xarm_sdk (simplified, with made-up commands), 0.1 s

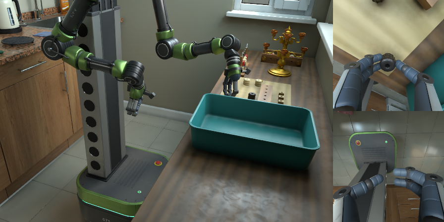R 141 -147 742, -13 -1 -99, 6 -100 0, 19, tips 0 -19 130, 12 18 131, -12 17 130. L 531 70 813, 0 0 -100, 53 -85 0, 26, tips 0 22 145, 12 -21 146, -12 -22 146. Base. Camera 680 -1215 1376, -30 83 -46, 94 35 3
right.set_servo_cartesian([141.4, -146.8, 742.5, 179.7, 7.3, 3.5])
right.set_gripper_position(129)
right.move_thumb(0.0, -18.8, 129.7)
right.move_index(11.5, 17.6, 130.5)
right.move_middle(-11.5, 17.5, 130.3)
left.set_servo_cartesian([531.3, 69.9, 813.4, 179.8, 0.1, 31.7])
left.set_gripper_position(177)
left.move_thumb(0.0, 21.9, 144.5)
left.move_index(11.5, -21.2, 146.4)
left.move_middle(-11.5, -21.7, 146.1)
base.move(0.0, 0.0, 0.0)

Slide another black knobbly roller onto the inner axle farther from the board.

right.set_servo_cartesian([141.4, -146.7, 742.5, 179.7, 7.3, 3.5])
right.set_gripper_position(130)
right.move_thumb(0.0, -18.7, 129.7)
right.move_index(11.5, 17.7, 130.0)
right.move_middle(-11.5, 17.6, 130.2)
left.set_servo_cartesian([547.1, 114.2, 839.8, 179.8, 0.1, 36.2])
left.set_gripper_position(79)
left.move_thumb(0.0, 9.9, 140.6)
left.move_index(11.5, -10.5, 143.3)
left.move_middle(-11.5, -13.5, 143.7)
base.move(0.0, 0.1, 0.0)
